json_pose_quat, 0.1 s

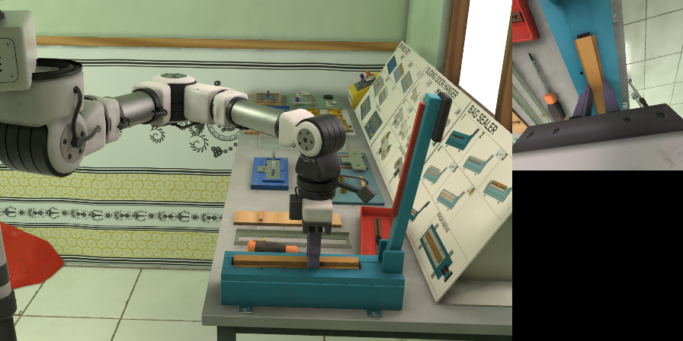R 667 -30 898, -1 0 -100, -30 -95 0, 19. Base. Camera 311 -921 1423, 25 90 -36, 96 -27 1
{"arm": {"position": [0.667, -0.030, 0.898], "rotation": [0.001, 0.988, -0.154, -0.003], "gripper": 0.019}, "base": [0.000, 0.000, 0.000]}

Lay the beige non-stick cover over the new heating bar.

{"arm": {"position": [0.667, -0.030, 0.896], "rotation": [0.002, 0.988, -0.154, -0.001], "gripper": 0.015}}
